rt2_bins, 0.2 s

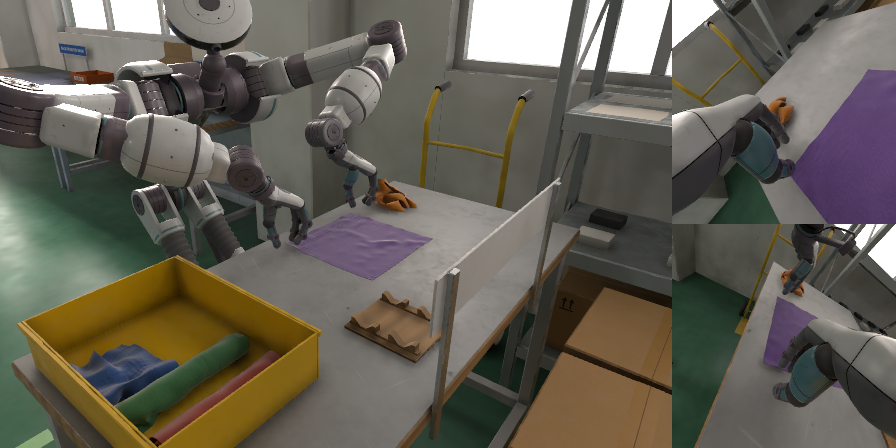R 573 -151 893, 0 0 -100, 24 97 0, 30, tips 22 33 153, 30 83 154, 6 84 154. L 573 183 895, -1 0 -100, -41 -91 0, 31, tips 21 -32 153, 30 -83 155, 6 -84 155. Base. Camera 1386 -961 1465, -56 71 -42, 78 62 1

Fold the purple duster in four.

0 130 127 138 128 127 128 190 128 128 128 128 128 128 128 128 128 131 127 137 128 128 118 188 128 128 128 128 128 128 128 128 128 128 128 128
